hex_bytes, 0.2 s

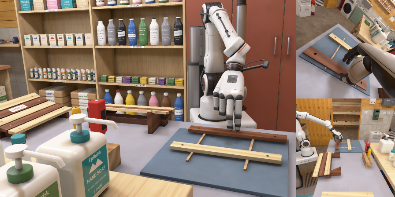R 311 412 1118, 0 100 0, -39 0 -92, 51, tips 22 30 177, 34 103 178, 9 103 178, -14 57 94, -30 56 84. Base. Camera 483, -1 26 96, 100 4 0

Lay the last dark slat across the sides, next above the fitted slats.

8007F882F800800800A02800800800800800800800800800800800800800800800800800800
